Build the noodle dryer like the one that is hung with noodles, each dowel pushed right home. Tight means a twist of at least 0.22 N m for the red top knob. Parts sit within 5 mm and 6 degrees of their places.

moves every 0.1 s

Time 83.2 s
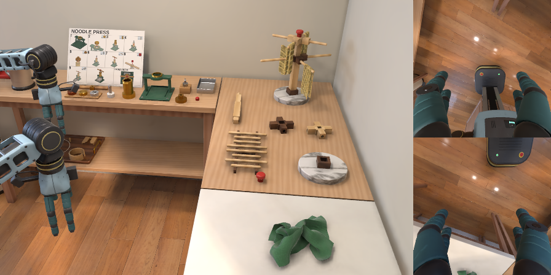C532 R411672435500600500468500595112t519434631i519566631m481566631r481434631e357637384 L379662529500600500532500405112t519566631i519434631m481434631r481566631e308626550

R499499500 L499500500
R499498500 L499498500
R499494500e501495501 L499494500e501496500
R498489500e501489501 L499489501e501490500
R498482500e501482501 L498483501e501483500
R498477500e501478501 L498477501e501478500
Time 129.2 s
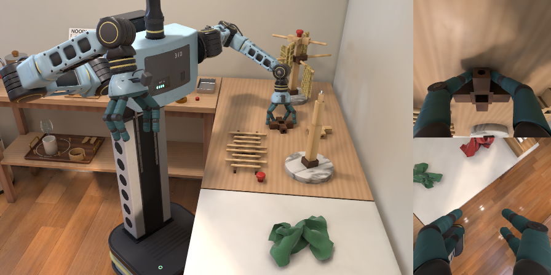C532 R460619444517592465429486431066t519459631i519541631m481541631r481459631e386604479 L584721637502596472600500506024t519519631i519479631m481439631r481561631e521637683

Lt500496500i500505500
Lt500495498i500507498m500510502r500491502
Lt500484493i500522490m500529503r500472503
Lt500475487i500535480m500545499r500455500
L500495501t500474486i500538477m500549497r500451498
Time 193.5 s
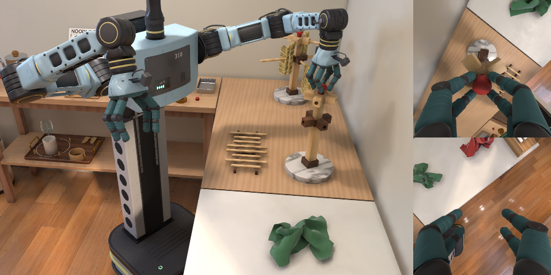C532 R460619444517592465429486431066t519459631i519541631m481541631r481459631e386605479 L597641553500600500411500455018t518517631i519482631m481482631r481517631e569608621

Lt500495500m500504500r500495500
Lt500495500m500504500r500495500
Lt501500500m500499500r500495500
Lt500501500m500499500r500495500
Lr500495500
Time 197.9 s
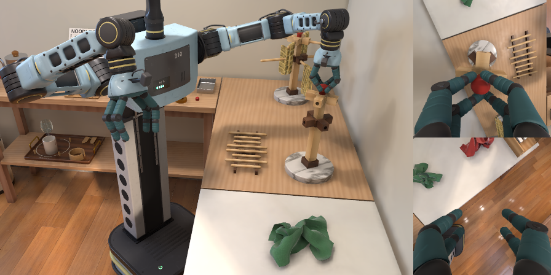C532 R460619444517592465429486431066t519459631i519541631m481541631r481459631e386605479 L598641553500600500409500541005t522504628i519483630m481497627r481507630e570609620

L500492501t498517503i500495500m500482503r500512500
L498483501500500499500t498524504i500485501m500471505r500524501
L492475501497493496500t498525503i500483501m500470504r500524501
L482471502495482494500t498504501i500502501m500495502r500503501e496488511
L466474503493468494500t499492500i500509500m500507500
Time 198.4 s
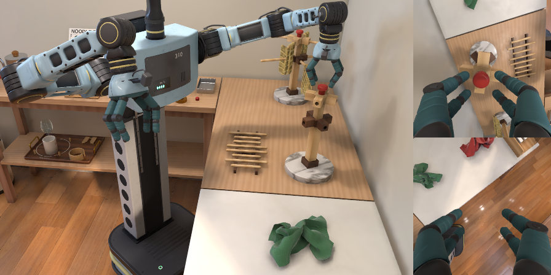C532 R460619444517592465429486431066t519459631i519541631m481541631r481459631e386605479 L597634552503600498406504535042t519529631i519471631m481471631r481527631e569607621

L452480504492456496500i500512500r500490500
L443497506494449500500m500507500
L440515509496446504500
L443536513498448507500
L448551516500451508500e500514521
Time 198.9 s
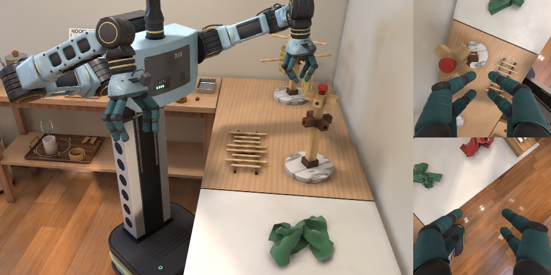C532 R460619444517592465429486431066t519459631i519541631m481541631r481459631e386605479 L575634555508599494405506468019t519518631i519482631m481482631r481518631e568607630

L453562519502456508500e500517521
L458569521503460507500e500520520
L462573522503464506500e499521519
L465576522503467505500
L466577522502470504500
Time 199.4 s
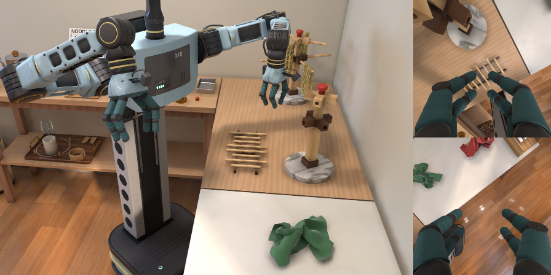C532 R460619444517592465429486431066t519459631i519541631m481541631r481459631e386605479 L558662562502600500438501422019t519518631i519483631m481482631r481517631e568614638

L467577523502472503500
L469577524501473502500
L470576524501474501500
L472573523500476500500
L474566521499478499500
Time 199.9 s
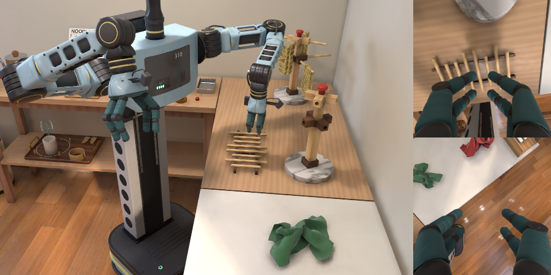C532 R460619444517592465429486431066t519459631i519541631m481541631r481459631e386605479 L546695571499600502472502404019t519518631i519483631m481482631r481517631e567625642

L480552516498483499500e500513502
L487536510498488499500
L493521505498493499500
L497512503
hold
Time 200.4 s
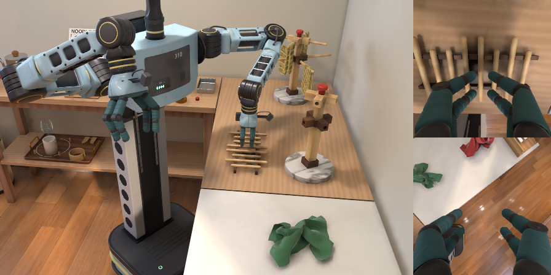C532 R460619444517592465429486431066t519459631i519541631m481541631r481459631e386605479 L541710575500600500489500401019t519518631i519483631m481482631r481517631e567629642

L500503501
hold
hold
hold
L501507502
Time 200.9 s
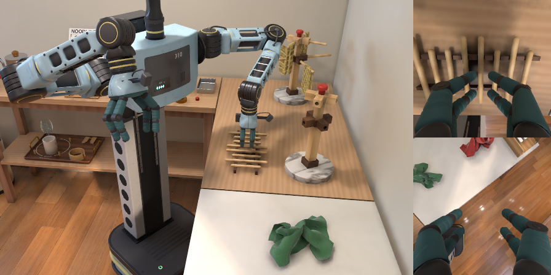C532 R460619444517592465429486431066t519459631i519541631m481541631r481459631e386605479 L541711576500600500489500401019t519518631i519483631m481482631r481517631e567629642

L502515504500501500500
L502523504
L501525503
L500520502500500500500
L499513501t500495500i500505500m500505500r500495500
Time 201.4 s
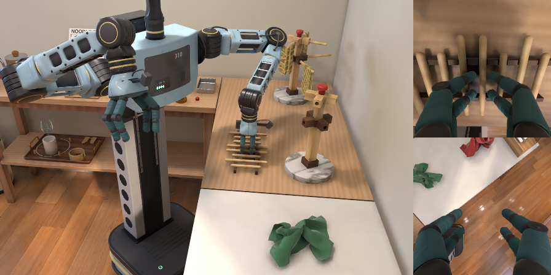C532 R460619444517592465429486431066t519459631i519541631m481541631r481459631e386605479 L541719576500600500488500401019t519518631i519483631m481482631r481517631e568632641

hold
Lt500495500i500505500m500505500r500495500
Lt500494500i500505500m500506500r500494500
Lt500494500i500505500m500506500r500494500
Lt500498498i500504498m500504498r500496498
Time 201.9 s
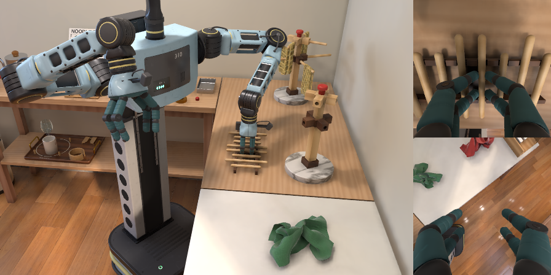C532 R460619444517592465429486431066t519459631i519541631m481541631r481459631e386605479 L541720576500600500488500401008t519511632i519487632m481487632r481512632e568632640

L500501501t500495497i500509496m500509496r500492496
Lm500509495
hold
hold
L499491501m500508497
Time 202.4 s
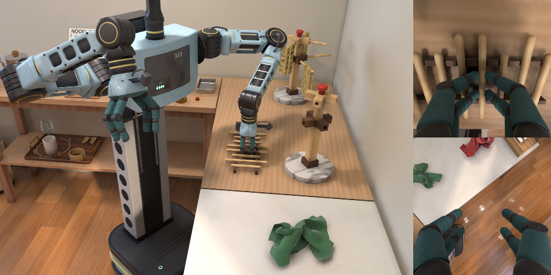C532 R460619444517592465429486431066t519459631i519541631m481541631r481459631e386605479 L541721576500600500488500401007t519512631i519488631m481488631r481512631e568632640

L500482501500499500500
L505476501500493500500
L513473502500485500500
L525469501500472500500
L536464500501460500500
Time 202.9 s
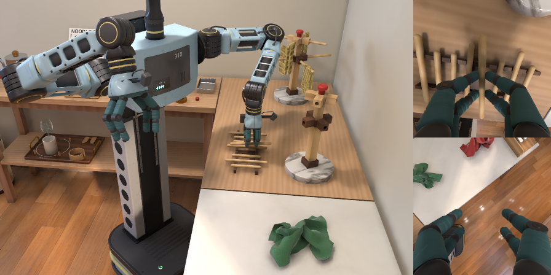C532 R460619444517592465429486431066t519459631i519541631m481541631r481459631e386605479 L546710577500600500508500400007t519512631i519488631m481488631r481512631e566630645

L541461498501451500500
L541461497501445500500
L539462499500442500500
L538462502500440500500
L537461507500441500500
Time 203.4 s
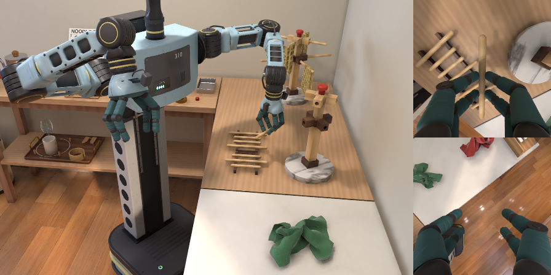C532 R460619444517592465429486431066t519459631i519541631m481541631r481459631e386605479 L563694576499600500577501436007t519512631i519488631m481488631r481512631e563626651

L537460513501441500500
L539458520501443499500
L540458525501445499500
L539459527501451499500
L536464526500458499500
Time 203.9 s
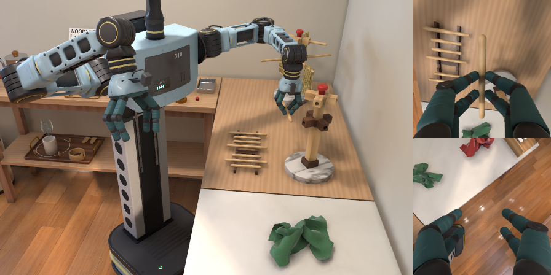C532 R460619444517592465429486431066t519459631i519541631m481541631r481459631e386605479 L579677585499600500600501509007t519512631i519488631m481488631r481512631e559625658

L528473517500469499500
L519484508500480499500
L510492500501490499500
L505497497
L502499497
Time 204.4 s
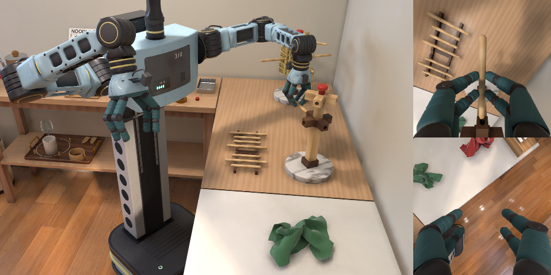C532 R460619444517592465429486431066t519459631i519541631m481541631r481459631e386605479 L586672587500600500595500532007t519512631i519488631m481488631r481512631e559624658

hold
hold
hold
L501499498499500500500
L503499495499501500500
L505498490
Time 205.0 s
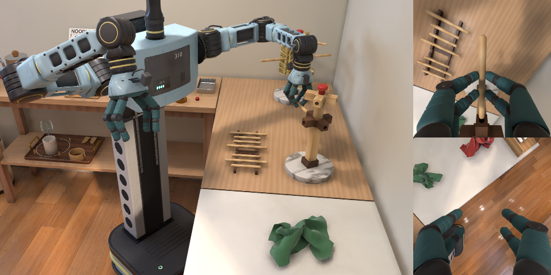C532 R460619444517592465429486431066t519459631i519541631m481541631r481459631e386605479 L587672586500600500595500532007t519512631i519488631m481488631r481512631e560624657

L505498486501501500500
L505496485502500500500
L504495486503500501500
L503496486
L503498486
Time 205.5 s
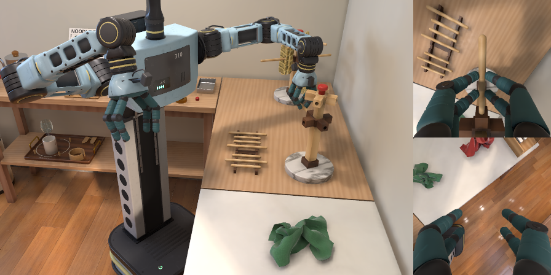C532 R460619444517592465429486431066t519459631i519541631m481541631r481459631e386605479 L589670579499600503595500531007t519512631i519488631m481488631r481512631e564623650

L504500485
L504500485
L504500487
L503499490
hold
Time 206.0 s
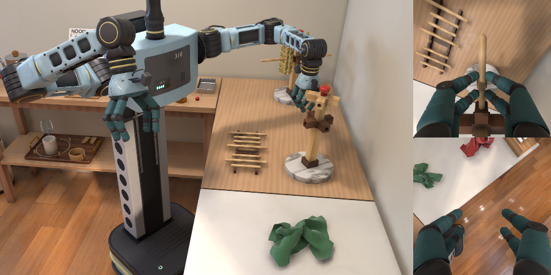C532 R460619444517592465429486431066t519459631i519541631m481541631r481459631e386605479 L591670574498600503595500531007t519512631i519488631m481488631r481512631e566622645

hold
hold
hold
L499501501499499499500
L498502503498499499500
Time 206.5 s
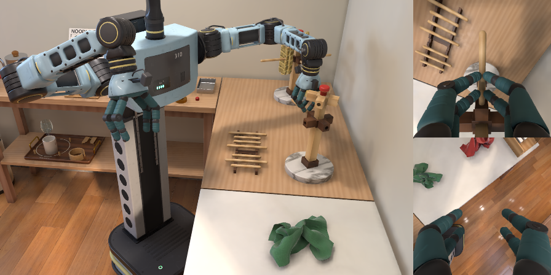C532 R460619444517592465429486431066t519459631i519541631m481541631r481459631e386605479 L591670574499600503595500532000t519508630i519493629m481490630r481509630e566622644

L496503505498498499500t500499499i500504498
L496503506498498499500t500499499m500504498
Lt500502500i500498500m500500499r500500499
L498500503499499500500t500508501i500490502m500492501r500508501
L499491501t500512502i500486503m500488502r500512502
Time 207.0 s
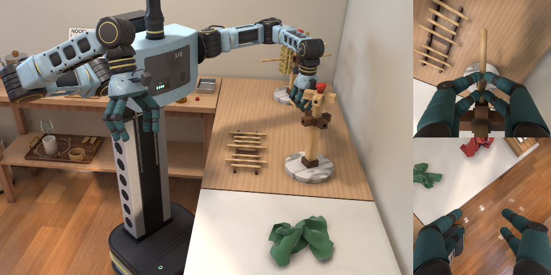C532 R460619444517592465429486431066t519459631i519541631m481541631r481459631e386605479 L590671575500600500594500534006t519512630i519490629m481489629r481511629e565623647

L498481502500501500500t500511502i500487502m500487502r500513502
L493475506500508500500m500492501
L484476512500518501500t500499500i500499500m500500501r500501500
L469481518500530501500i500502500m500502500r500498500
L453488518500540501500m500503500
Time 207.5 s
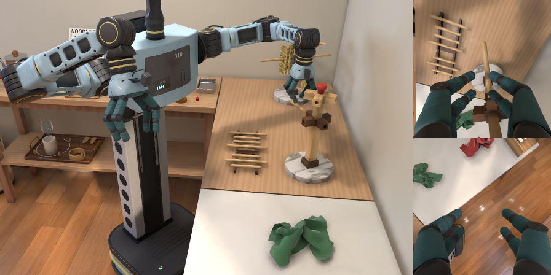C532 R460619444517592465429486431066t519459631i519541631m481541631r481459631e386605479 L584663579500600500599500512020t519518631i519481631m481482631r481519631e564622650

L442503507500548500500r500498500
L438518493500553501500
L440533479500555501500
L445543470500555501500e513502475
L449551467500555501500e516501467
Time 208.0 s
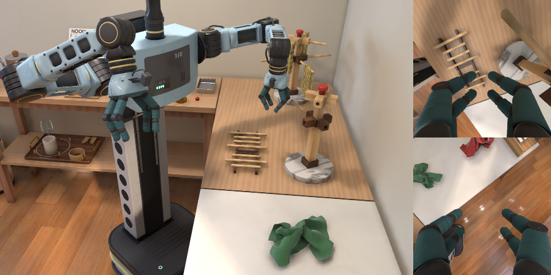C532 R460619444517592465429486431066t519459631i519541631m481541631r481459631e386605479 L561673573500600501582500442019t519517631i519482631m481483631r481518631e563623651

L453555467500556501500e518505459
L455558469499556501500
L458559472499556501500
L462561477498554501500
L467560482498549500500
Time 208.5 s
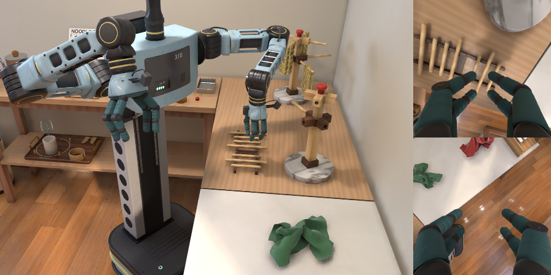C532 R460619444517592465429486431066t519459631i519541631m481541631r481459631e386605479 L544697561500600501517501402019t519517631i519483631m481483631r481518631e570627633

L476552489498537500500
L485540495498525500500
L492526499499513500500
L497515501
L499508501
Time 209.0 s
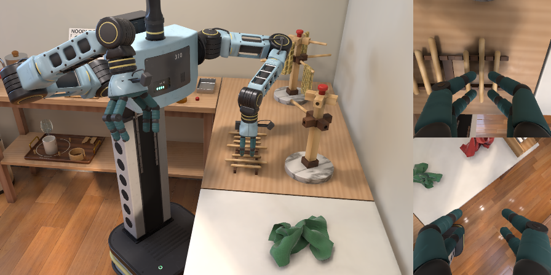C532 R460619444517592465429486431066t519459631i519541631m481541631r481459631e386605479 L539710559500600500489500401019t519517631i519483631m481483631r481518631e571633625

hold
hold
hold
hold
hold
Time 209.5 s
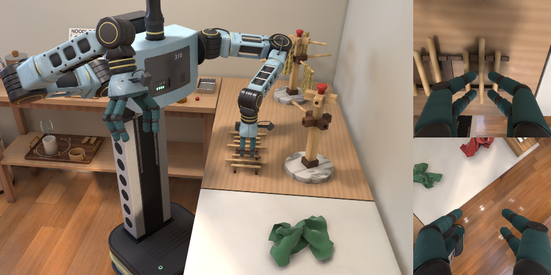C532 R460619444517592465429486431066t519459631i519541631m481541631r481459631e386605479 L539711559500600500489500401019t519517631i519483631m481483631r481518631e571634625

hold
hold
hold
hold
hold
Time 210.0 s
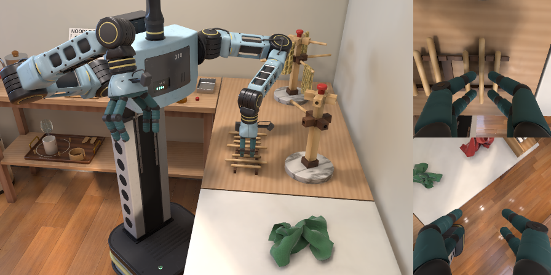C532 R460619444517592465429486431066t519459631i519541631m481541631r481459631e386605479 L539711559500600500489500401019t519517631i519483631m481483631r481518631e571634625

hold
L499509502
L499517502
L499524502
L499525502e499508494
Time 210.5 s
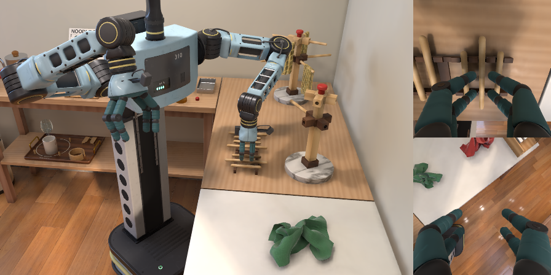C532 R460619444517592465429486431066t519459631i519541631m481541631r481459631e386605479 L539716559500600500489500401019t519517631i519483631m481483631r481518631e571636625

L499520502e499506495
L499513501t500496500i500504500m500505500r500495500e500502496
hold
Lt500496500i500505500m500505500
Lt500496500i500505500m500505500r500495500
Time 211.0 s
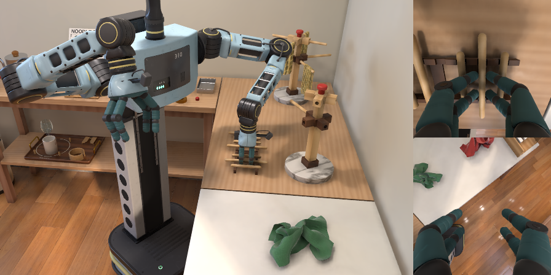C532 R460619444517592465429486431066t519459631i519541631m481541631r481459631e386605479 L539721559500600500489500401011t519513631i519486631m481487631r481514631e571637623

L500500501t500496500i500505500m500505500r500495500
L500500501500501500500t499500500i500501500m500502500r500499500
Lt500497498i500506497m500506497r500494497
Lt500495498i500508496m500509496r500492496
Lt500495498
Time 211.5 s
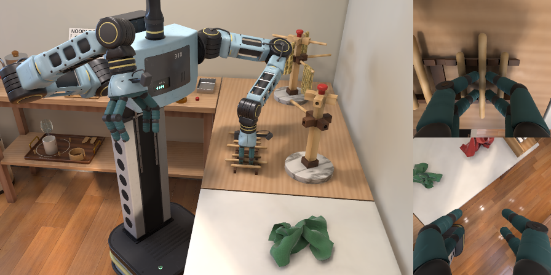C532 R460619444517592465429486431066t519459631i519541631m481541631r481459631e386605479 L539721559500600500488500401008t519512631i519488631m481488631r481512631e571637623

hold
hold
hold
hold
hold
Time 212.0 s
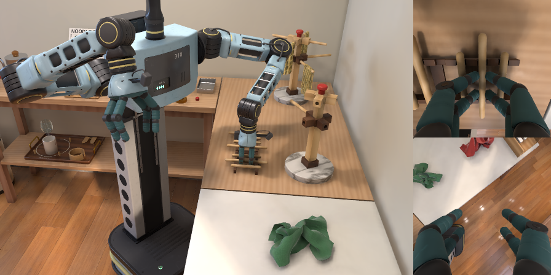C532 R460619444517592465429486431066t519459631i519541631m481541631r481459631e386605479 L539721559500600500488500401008t518512631i519488631m481488631r481512631e571637623

hold
hold
L500489501
L501477501499499500500
L506458504498499500500
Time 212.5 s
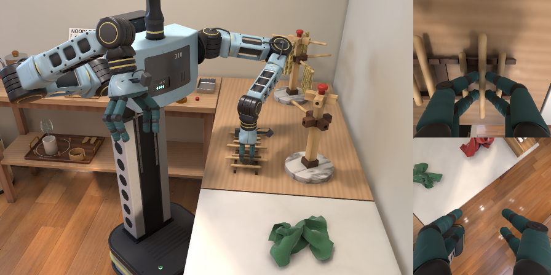C532 R460619444517592465429486431066t519459631i519541631m481541631r481459631e386605479 L539716559500600499488499401008t518512631i519488631m481488631r481512631e571636624

L512444509497498501500
L521431513496498501500
L528426517495498501500
L534424519495498501500
L539424521495498500500
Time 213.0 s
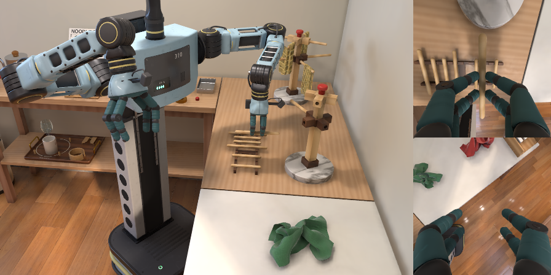C532 R460619444517592465429486431066t519459631i519541631m481541631r481459631e386605479 L549688565499600493491493401008t518512631i519488631m481488631r481512631e568627641

L543426522496498500500
L547429522496497500500
L552433523496497500500
L556437523495496500500
L563444523494494500500
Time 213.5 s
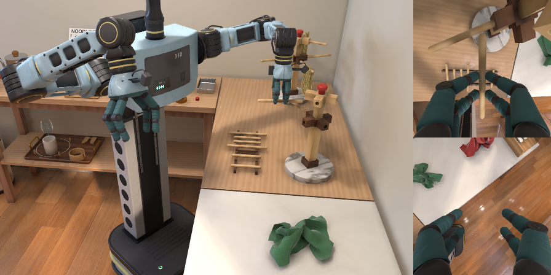C532 R460619444517592465429486431066t519459631i519541631m481541631r481459631e386605479 L570660573500599486496486401008t518512631i519488631m481488631r481512631e561623655

L569453522494492499500
L576467520492490499500
L581481517491489498500
L583500512489487498500
L582516505487485497500
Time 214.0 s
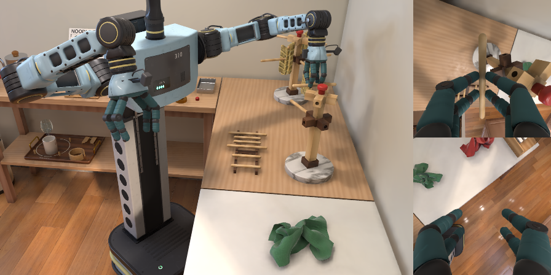C532 R460619444517592465429486431066t519459631i519541631m481541631r481459631e386605479 L602651579503596473510473404008t518512631i519488631m481488631r481512631e560622655

L578531495484484496500e505501490
L572541486483483495500
L561545476484485495500
L549544470486487495500
L533535469490492496500
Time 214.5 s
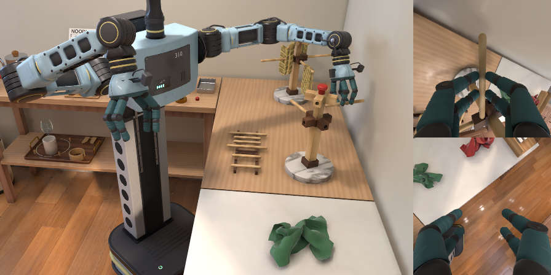C532 R461619444517592465429486431066t519459631i519541631m481541631r481459631e385604479 L628666571513588455527453416008t518512631i519488631m481488631r481512631e564623649

L520525474494495497500
L510514483
L504508490
Li499506498m499508496r499492497
L500502498
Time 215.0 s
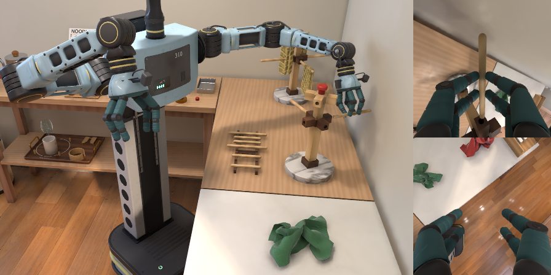C532 R460619444517592465429486431066t519459631i519541631m481541631r481459631e385604479 L632672565516586452528450418008t518512631i519488631m481488631r481512631e567625643

hold
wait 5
L498498500
hold
hold
hold
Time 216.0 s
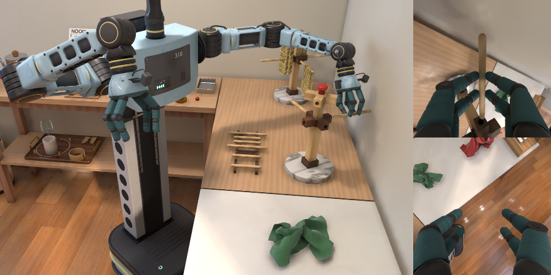C532 R460619444517592465429486431066t519459631i519541631m481541631r481459631e385604479 L632672565517586452528450418008t518512631i519488631m481488631r481512631e567625643

hold
L497495507
L496491511501500500500
L496494508
L497500501
L499505496
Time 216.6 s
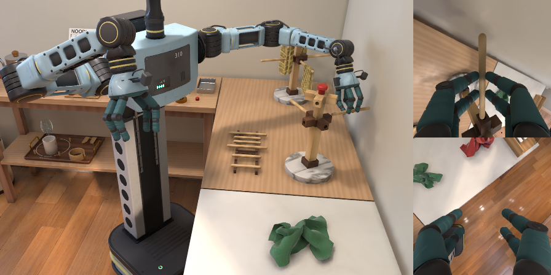C532 R460619444517592465429486431066t519459631i519541631m481541631r481459631e385604479 L631670567517587453529450418008t518512631i519488631m481488631r481512631e566625645

L500505494
Li499507498m499508498r499492497
hold
L499499500500500499500
Li499507497m499508497r499492497
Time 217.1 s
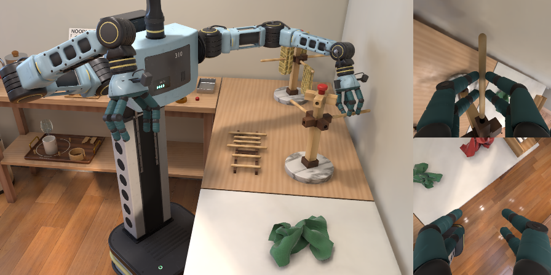C532 R460619444517592465429486431066t519459631i519541631m481541631r481459631e385604479 L632672565517587453528450418008t518512631i519488631m481488631r481512631e567625644

hold
hold
L497499500
L494498499i499506498m499508497r499492497
L490497498500500499500
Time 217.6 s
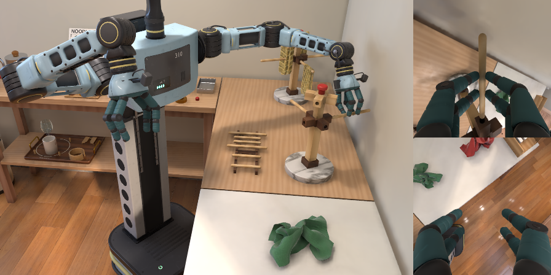C532 R460619444517592465429486431066t519459631i519541631m481541631r481459631e385604479 L631672565517587453528450418008t518512631i519488631m481488631r481512631e567625644

L485497496
L484496496501500497500t501496498i499507497m499508496r499492497
L485495496501500496500
L485496495501500497500i499507497m499508496r499492497
L485498495i499506498m499508497r499492497
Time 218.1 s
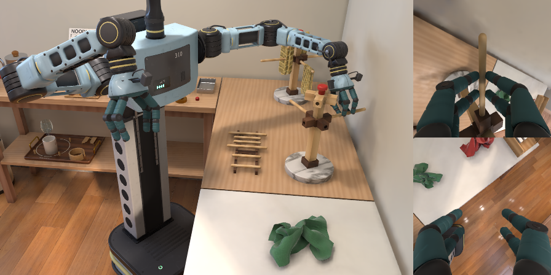C532 R460619444517592465429486431066t519459631i519541631m481541631r481459631e385604479 L626670563521587454526450417008t519512630i519488631m481488631r481512631e565625647

L484499495
L484500495
L486500496i499507497m499508497r499492497
L488499497
hold
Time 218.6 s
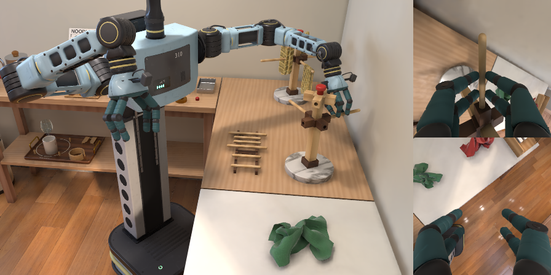C532 R460619444517592465429486431066t519459631i519541631m481541631r481459631e385604479 L620671561521587454526450417008t519512630i519488631m481488631r481512631e564625649

L496499500
hold
hold
hold
hold
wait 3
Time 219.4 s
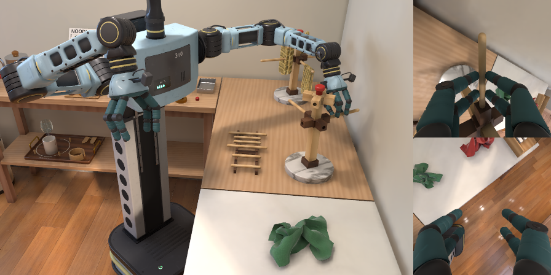C532 R461619444517592465429486431066t519459631i519541631m481541631r481459631e385604479 L620671561521587454526450417008t519512630i519488631m481489631r481512631e564625649

hold
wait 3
L500500501500500501500
L502501502499500502500
L503501502499500503500
L504501502t499497499i500505498m500506497r500494497
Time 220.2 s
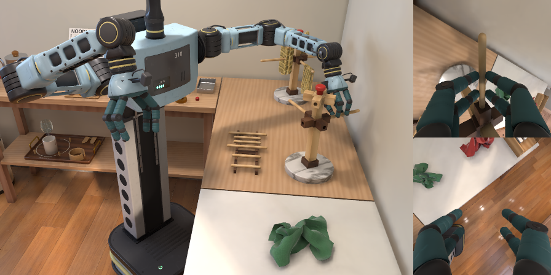C532 R460619444517592465429486431066t519459631i519541631m481541631r481459631e385604479 L620671561519587454528450418008t519512630i519488631m481488631r481512631e564625649

L502501502500499501500t500499500i500502499m500502499r500498499
L501499502t500501500i500499500m500499500r500501500
L497490506t500503500i500497500m500497500r500503500
L495479513501501501500t500505500i500495500m500495500r500505500
L493468528505503503500t500508500i500492500m500491500r500508500
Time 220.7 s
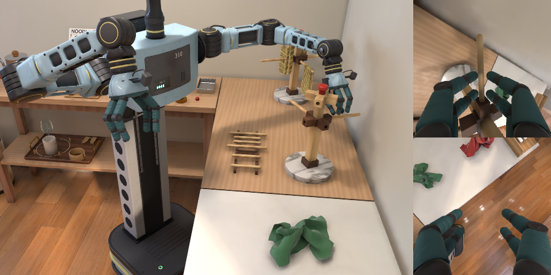C532 R460619444517592465429486431066t519459631i519541631m481541631r481459631e385604479 L620668564518587454528451418015t519516630i519484631m481485631r481516631e564625650

L491462541511505505500t500502500i500497500m500497500r500502500
L480463551517503507500
L465468552520501509500
L444479541521497509500t499499501r500499500
L428491526519495508500
